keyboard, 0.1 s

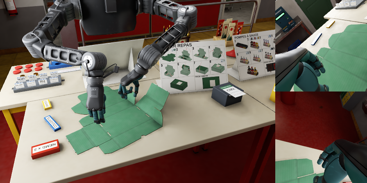R -158 521 686, 3 97 24, -7 24 -97, 30, tips 15 25 124, 23 70 125, 6 69 125, -10 41 66. L -52 540 870, 4 100 0, 99 -4 15, 30, tips 15 -24 125, 24 -69 125, 6 -69 126, -10 -40 66. Base. Camera 1474, -1 51 86, 100 3 0

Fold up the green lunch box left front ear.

R> a1 f3 s5 e6 x1 L> f6 s3 q3 x1
